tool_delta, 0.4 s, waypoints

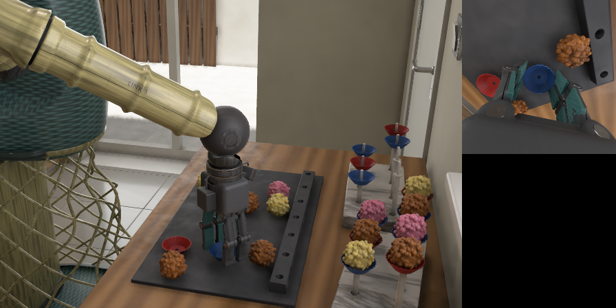R -10 579 897, 0 100 1, 57 1 -82, 53. Base. Camera 627, 0 40 92, 100 0 0

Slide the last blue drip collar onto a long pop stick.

R570503366500500499497
